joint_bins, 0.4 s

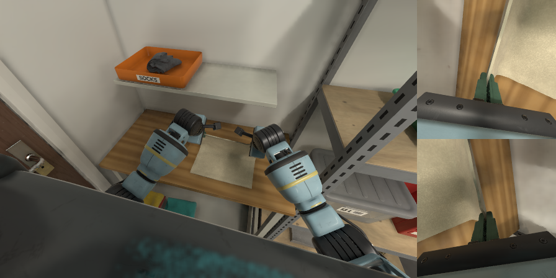R joints 44 3 -39 80 9 -77 127, 580 -42 909, 57 11 -82, 82 0 57, 3. L joints 37 10 -22 90 10 -80 110, 582 179 914, 57 -6 -82, -82 1 -57, 3. Torso joints 519. Base. Head 15 47. Camera 85 20 1443, 66 18 -73, 26 -97 0

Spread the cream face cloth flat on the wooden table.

117 130 130 152 136 97 128 9 119 130 131 149 134 97 130 8 128 128 128 128 128 128
